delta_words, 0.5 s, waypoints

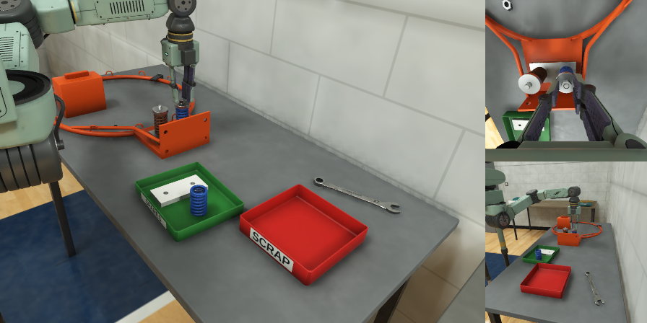R -141 402 955, 0 100 0, 77 0 64, 25. Base. Camera 536, 4 54 84, 100 -7 0

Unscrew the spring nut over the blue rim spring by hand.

R right 0 cw 66 B499500500
